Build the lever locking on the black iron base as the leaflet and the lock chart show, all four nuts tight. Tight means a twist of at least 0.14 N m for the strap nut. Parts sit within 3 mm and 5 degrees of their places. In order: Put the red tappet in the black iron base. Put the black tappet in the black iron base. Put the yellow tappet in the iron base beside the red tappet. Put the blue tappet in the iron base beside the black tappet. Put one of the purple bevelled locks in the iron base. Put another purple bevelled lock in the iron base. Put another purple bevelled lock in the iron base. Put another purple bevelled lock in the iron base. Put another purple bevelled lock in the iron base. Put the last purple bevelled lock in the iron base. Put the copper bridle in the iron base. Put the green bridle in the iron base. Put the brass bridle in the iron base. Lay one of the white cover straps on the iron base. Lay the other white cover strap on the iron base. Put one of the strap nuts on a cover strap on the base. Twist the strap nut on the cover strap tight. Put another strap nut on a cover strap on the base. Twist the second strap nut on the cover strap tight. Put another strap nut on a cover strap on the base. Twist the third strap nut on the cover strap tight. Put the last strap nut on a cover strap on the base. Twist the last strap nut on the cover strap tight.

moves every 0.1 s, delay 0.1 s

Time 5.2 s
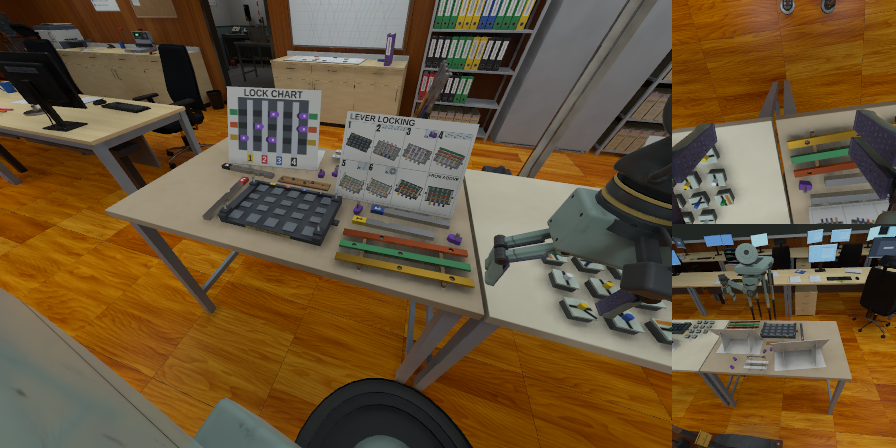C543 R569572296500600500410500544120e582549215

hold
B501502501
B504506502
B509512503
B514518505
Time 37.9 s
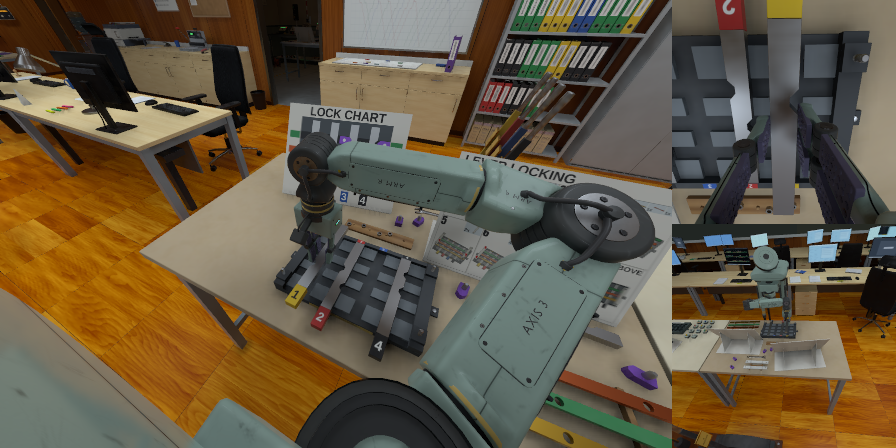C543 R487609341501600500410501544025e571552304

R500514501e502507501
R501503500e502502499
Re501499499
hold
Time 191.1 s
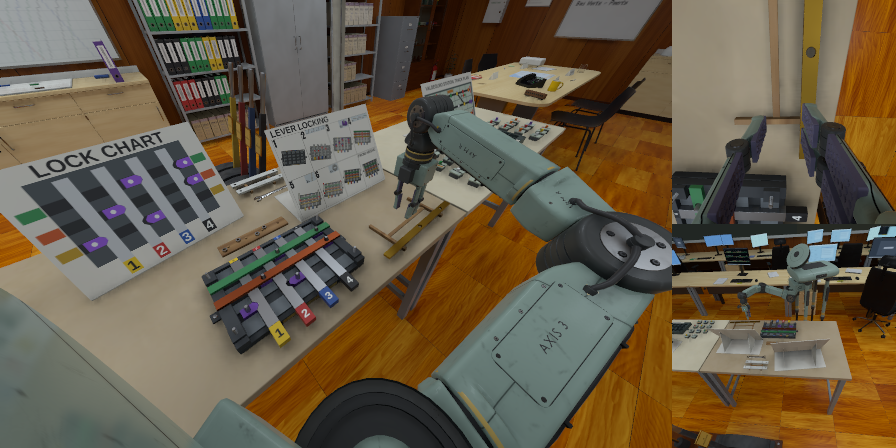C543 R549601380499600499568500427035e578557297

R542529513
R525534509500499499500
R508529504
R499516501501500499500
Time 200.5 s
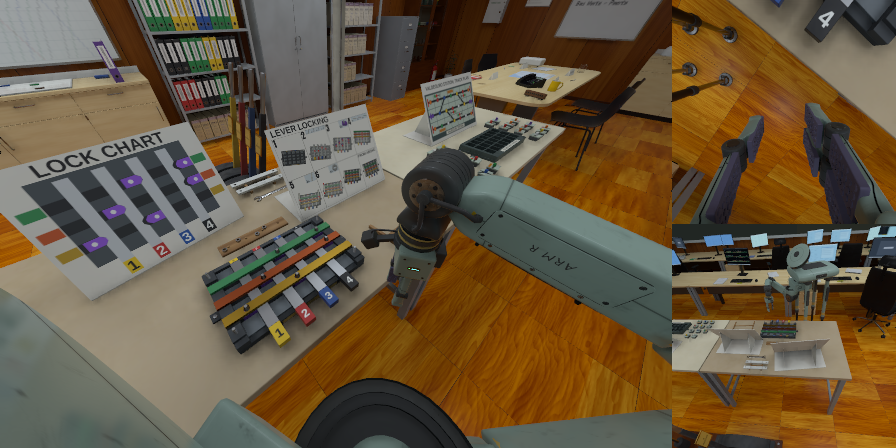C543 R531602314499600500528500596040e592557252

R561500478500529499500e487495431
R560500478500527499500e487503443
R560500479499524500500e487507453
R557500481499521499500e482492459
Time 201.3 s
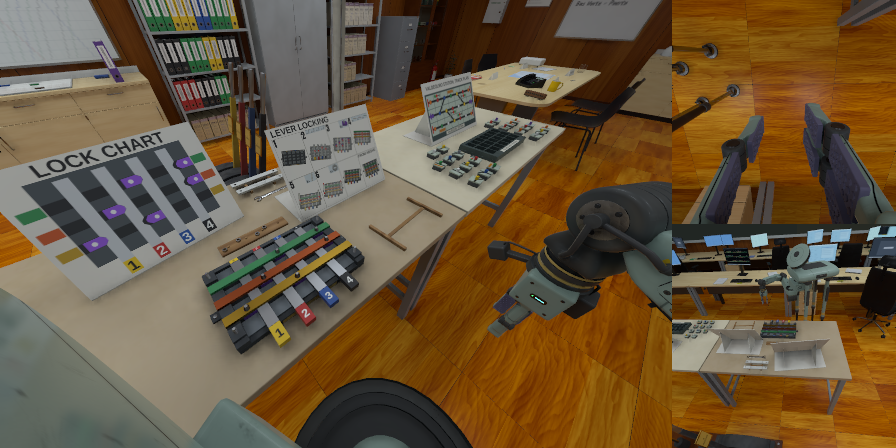C543 R574602299499600500578500562040e582555210

hold
hold
hold
B497500496
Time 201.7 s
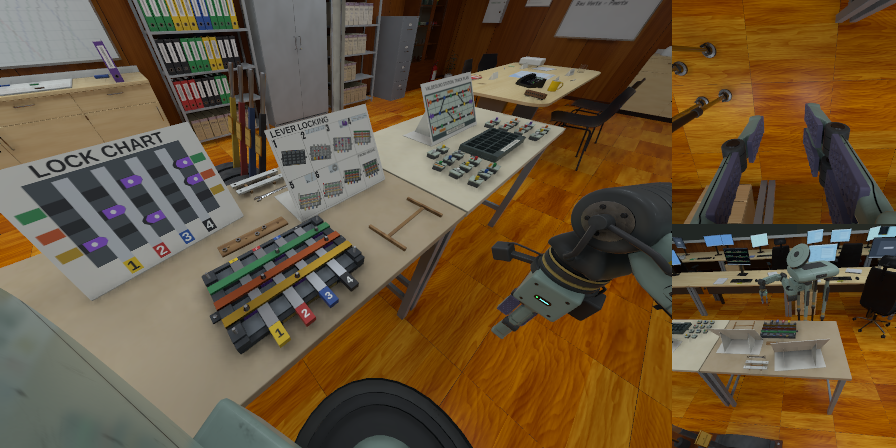C543 R574601298500600500579500562040e581555209

B491499490
R500500500 B485499483
B479498476
B473498468
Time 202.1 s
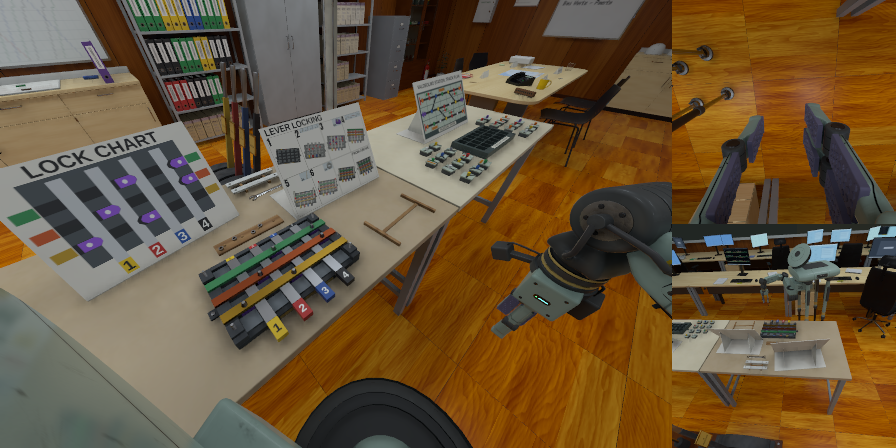C543 R574602299500600500579500562040e582555212

B468498461
B463498456
B457497450
B452497443
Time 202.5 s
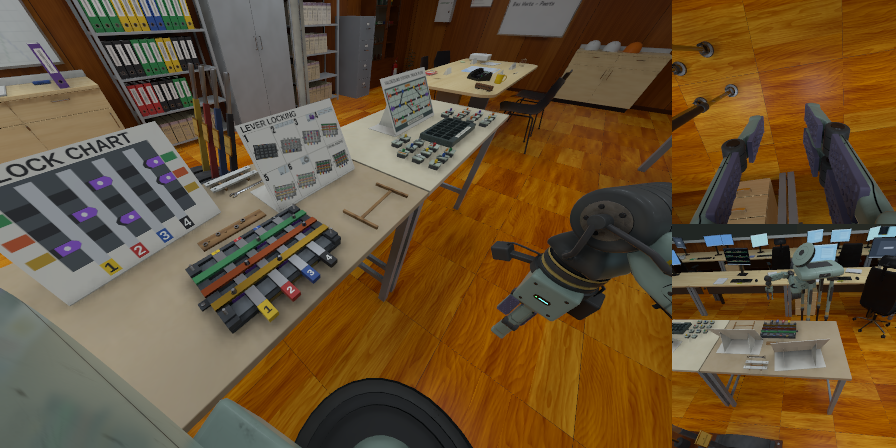C543 R574602298500600500579500562040e582555213

B448497438
B444498433
B441498431
B436498425
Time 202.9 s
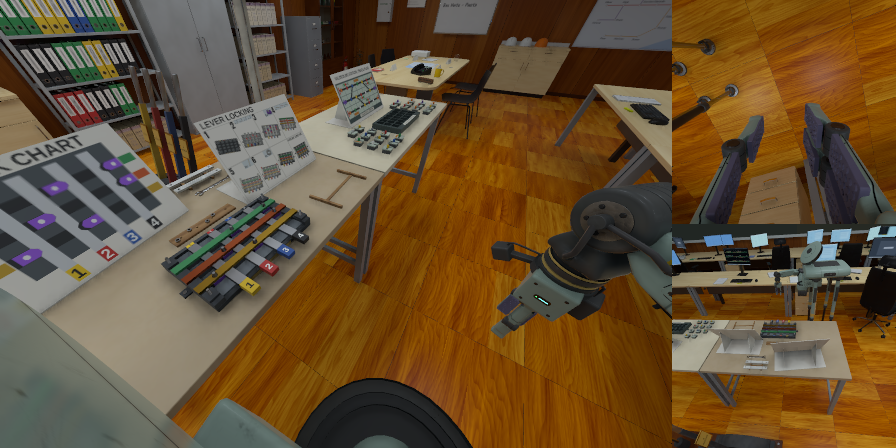C543 R574602299500600500579500562040e582555215

B433498421
B431498419
B432498419
B429498416
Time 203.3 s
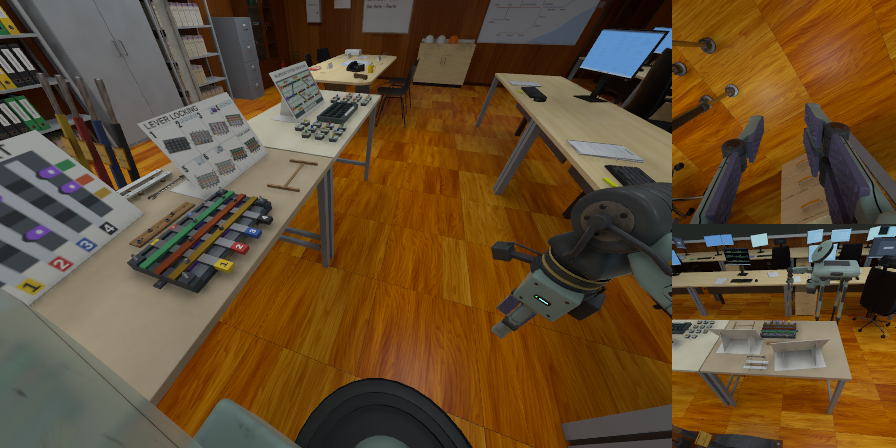C543 R574602299500600500579500562040e582555216

B429498416
B429498416
B429498416
B431498418
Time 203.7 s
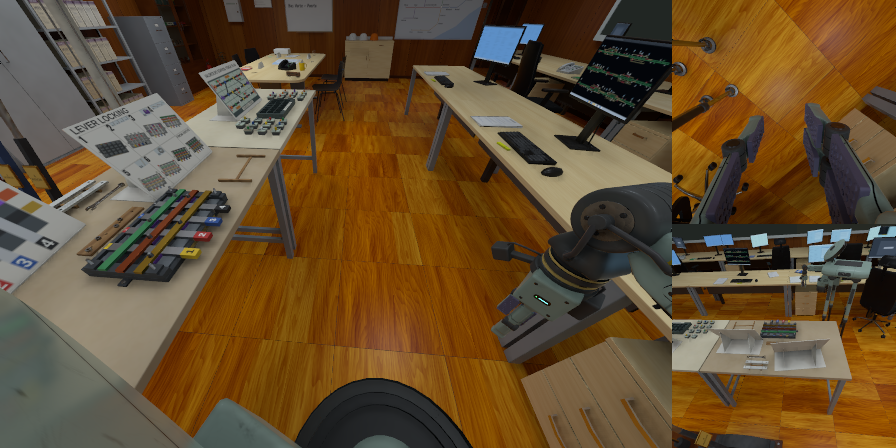C543 R574602299500600500579500562040e582555216

B433498420
B434498421
B436498424
B440498429
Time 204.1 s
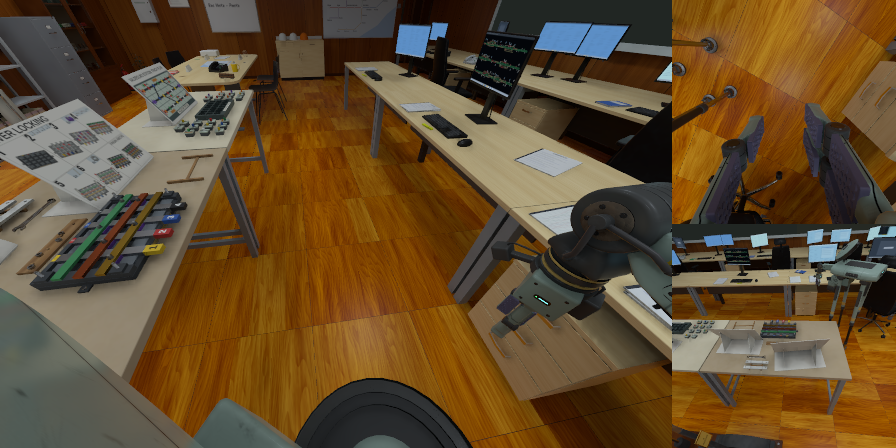C543 R574602299500600500579500562040e582556216

B443498432
B448497438
B452497444
B456497448
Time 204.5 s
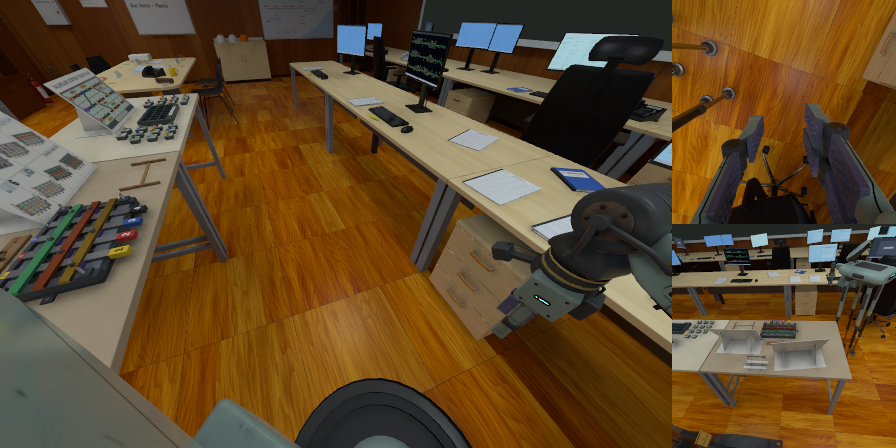C543 R574602299500600500579500562040e582555214

B462498455
B467498460
B473498468
B478498474
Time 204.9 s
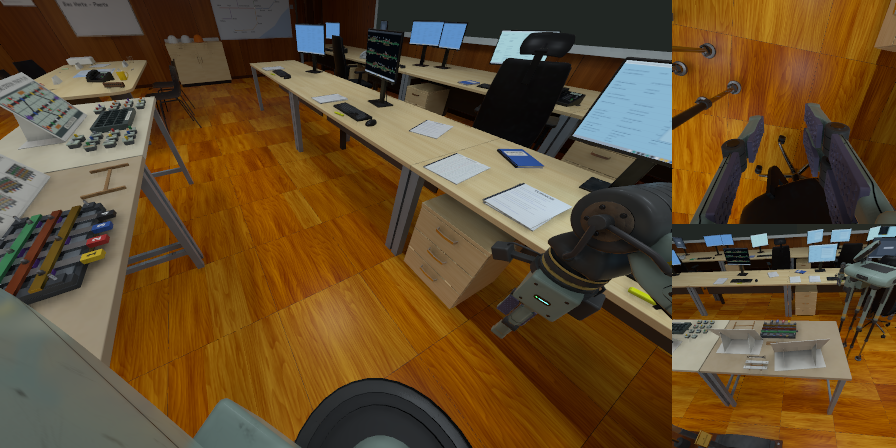C543 R574602299500600500579500562040e582556212

B485498482
B491499488
hold
hold
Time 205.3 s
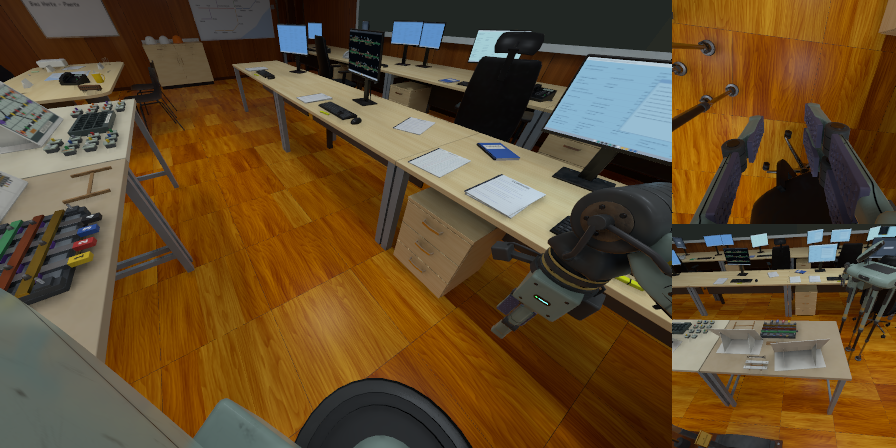C543 R574602299500600500579500562040e582556210

hold
hold
hold
hold
B498501500
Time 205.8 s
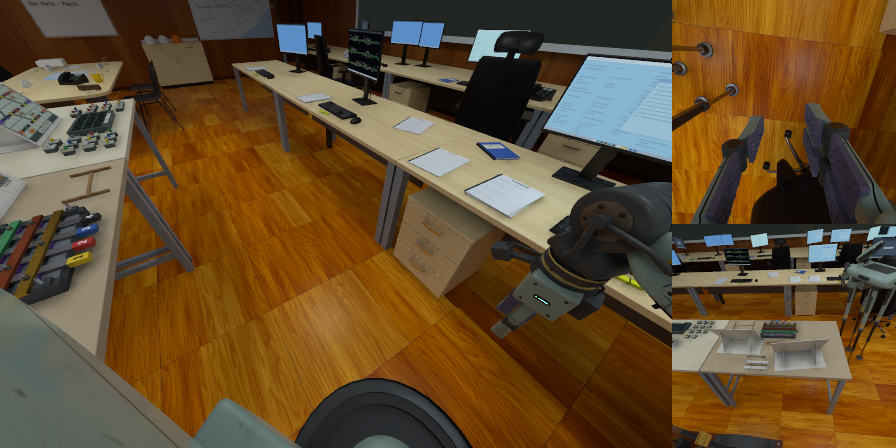C543 R574602299500600500579500562040e582555210

B496503500
B492505500
B489507500
B486508500
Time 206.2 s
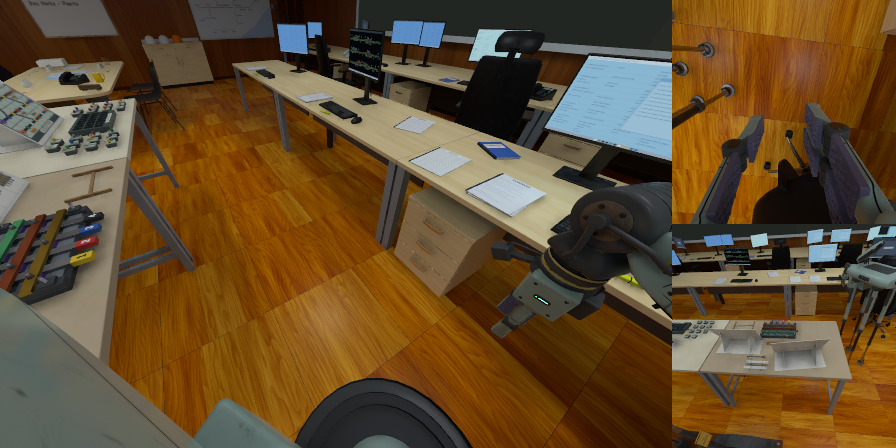C543 R574602299500600500579500562040e582555210

B483510500
B480512500
B477514500
B474515500
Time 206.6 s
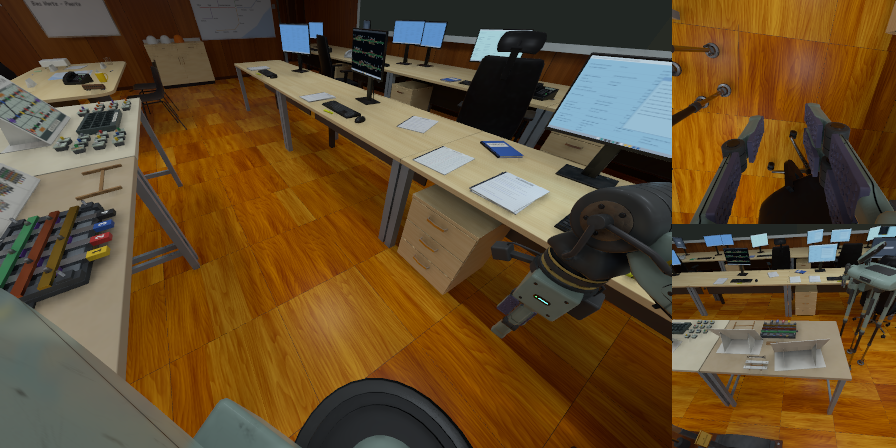C543 R574602299500600500579500562040e583555210

B471517500
B468519500
B466521500
B462522500
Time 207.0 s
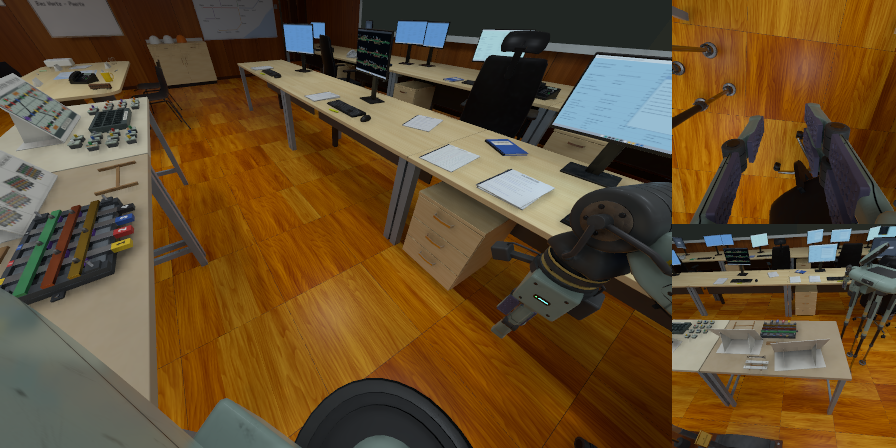C543 R574602299500600500579500562040e583555211

B460523500
B457525500
B456527500
B454528500
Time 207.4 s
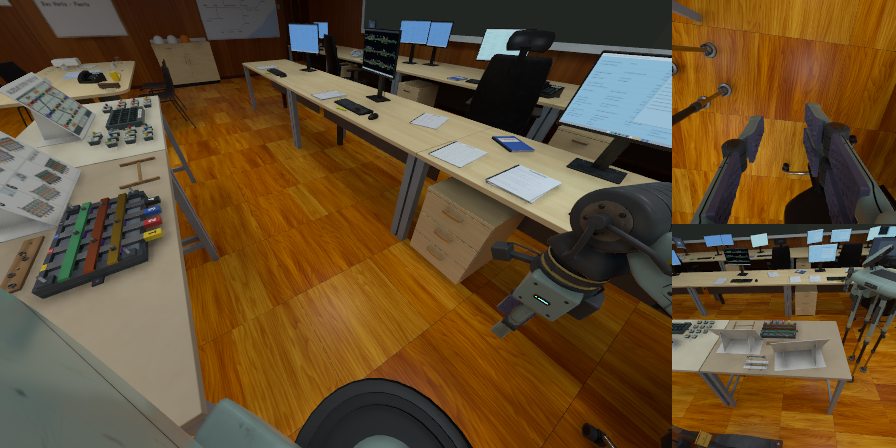C543 R574602299500600500579500562040e584555211

B451529500
B448530499
B446532499
B445533500
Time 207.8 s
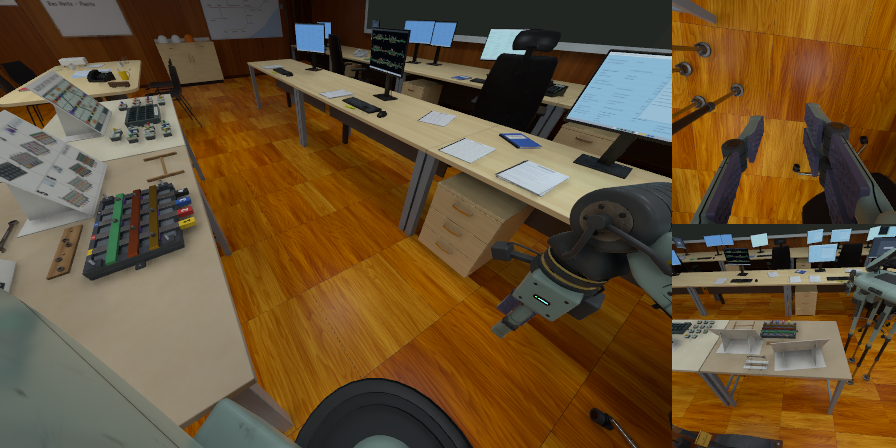C543 R574602299500600500579500562040e584555212

B443534500
B442535500
B439537500
B439537500
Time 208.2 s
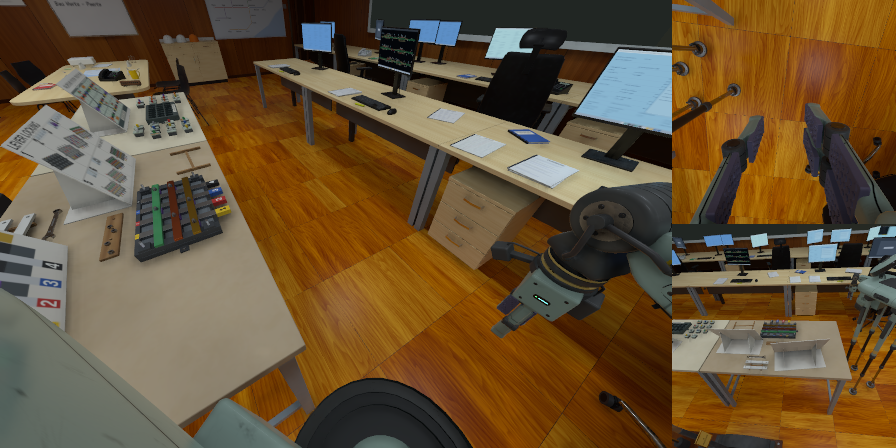C543 R574602299500600500579500562040e585555212

B438537500
B436537500
B434539500
B433539500
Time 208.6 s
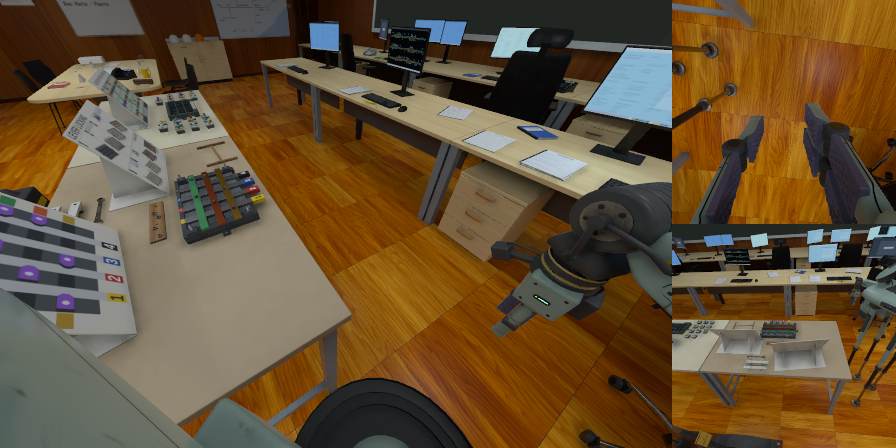C543 R574602299500600500579500562040e585555212

B433540500
B433540500
B434540500
B431541500
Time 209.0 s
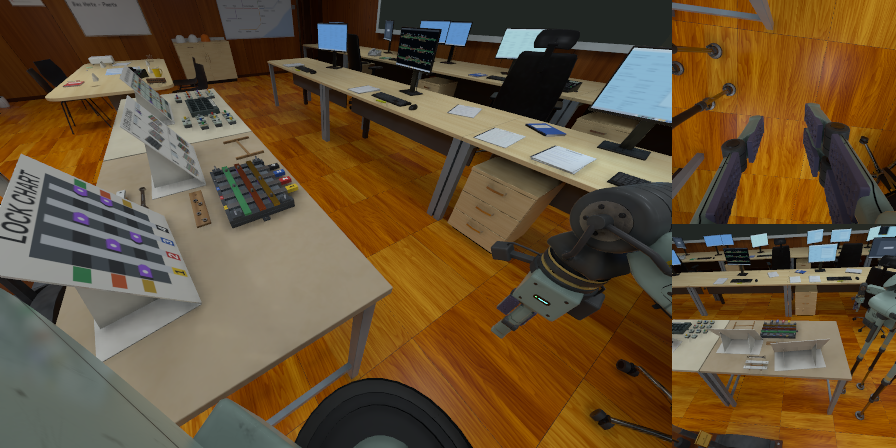C543 R574602299500600500579500562040e585555212

B433540499
B433540499
B433540500
B433540500
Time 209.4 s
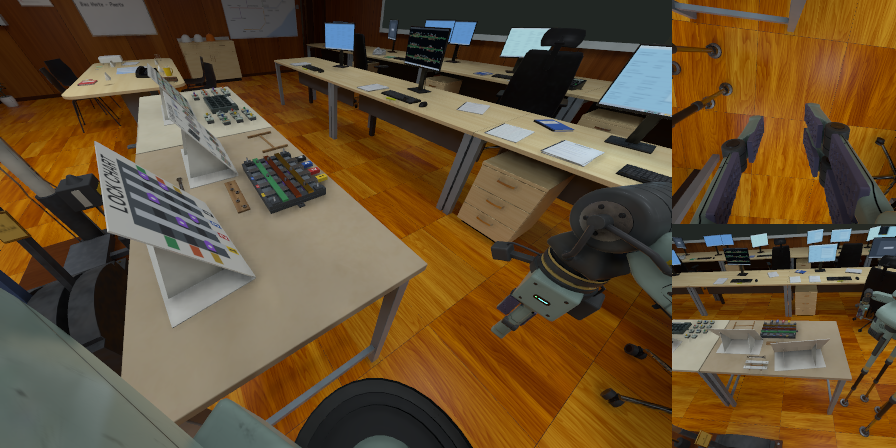C543 R574602299500600500579500562040e585555212

B434539500
B433540500
B433540500
B434539500
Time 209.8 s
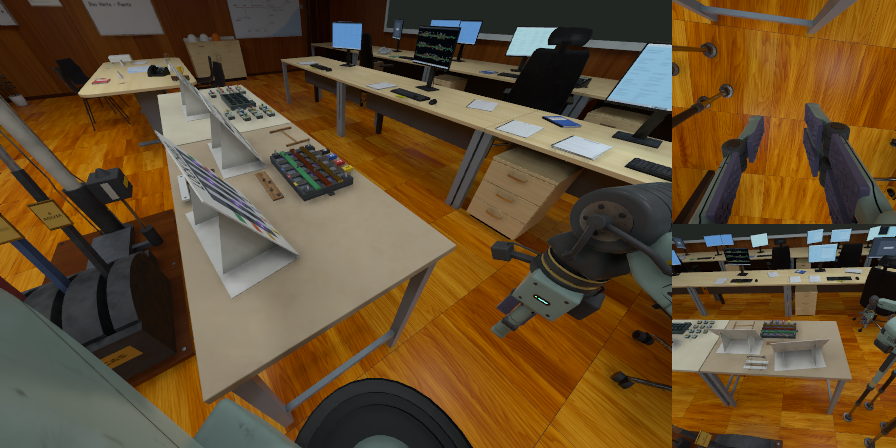C543 R574602299500600500579500562040e585555212

B435538500
B436538500
B439536500
B441535500
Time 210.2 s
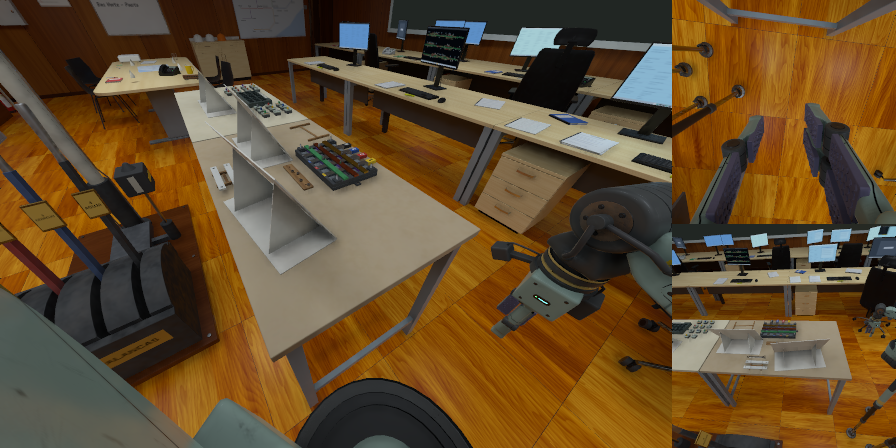C543 R574601299500600500579500562040e585555212

B441535500
B443534499
B445533500
B447532500
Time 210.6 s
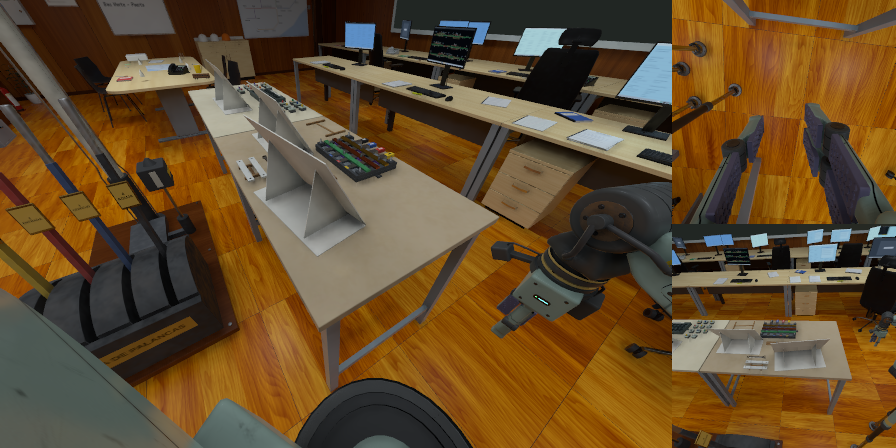C543 R574601299500600500579500562040e585555212

B449530500
B452528500
B454527500
B456526500
